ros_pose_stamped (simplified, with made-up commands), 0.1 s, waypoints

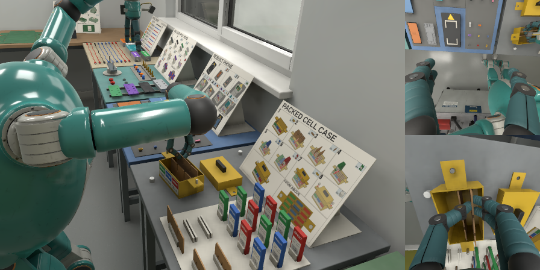R 456 54 78, 9 1 -100, 99 14 9, 0, tips 0 -7 144, 12 6 147, -12 6 146. L 371 356 404, 0 -1 -100, 0 -100 1, 126, tips 0 75 145, 12 -74 147, -12 -74 147. Base. Camera 114 -907 696, 35 81 -46, 92 -38 5
right_pose: {position: {x: 0.4564, y: 0.0545, z: 0.0782}, orientation: {x: 0.655, y: 0.755, z: 0.033, w: 0.027}}
right_gripper: {position: 0.0000}
right_thumb: {thumb_x: 0.0000, thumb_y: -0.0074, thumb_z: 0.1443}
right_index: {index_x: 0.0115, index_y: 0.0058, index_z: 0.1466}
right_middle: {middle_x: -0.0115, middle_y: 0.0063, middle_z: 0.1460}
left_pose: {position: {x: 0.3706, y: 0.3559, z: 0.4045}, orientation: {x: 1.000, y: 0.002, z: 0.001, w: 0.003}}
left_gripper: {position: 0.1261}
left_thumb: {thumb_x: 0.0000, thumb_y: 0.0751, thumb_z: 0.1454}
left_index: {index_x: 0.0115, index_y: -0.0740, index_z: 0.1466}
left_middle: {middle_x: -0.0115, middle_y: -0.0740, middle_z: 0.1466}
base: {forward: 0.0000, left: 0.0000, turn_left: 0.000}

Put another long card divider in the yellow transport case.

right_pose: {position: {x: 0.4563, y: 0.0545, z: 0.0675}, orientation: {x: 0.655, y: 0.754, z: 0.034, w: 0.027}}
right_thumb: {thumb_x: 0.0000, thumb_y: 0.0196, thumb_z: 0.1268}
right_index: {index_x: 0.0115, index_y: -0.0182, index_z: 0.1332}
right_middle: {middle_x: -0.0115, middle_y: -0.0148, middle_z: 0.1341}
left_pose: {position: {x: 0.3703, y: 0.3558, z: 0.4047}, orientation: {x: 1.000, y: 0.001, z: 0.000, w: 0.001}}
base: {forward: -0.0003, left: -0.0003, turn_left: 0.000}
